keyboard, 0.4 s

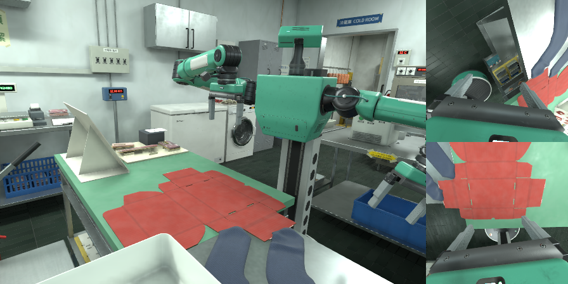R 47 151 884, 0 100 0, -75 0 66, 110. L 475 322 583, -38 92 9, -93 -37 -3, 110. Base. Camera 427, 1 26 97, 100 -4 0

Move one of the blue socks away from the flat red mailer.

L> a82 f31 w10 i4 e2 j3
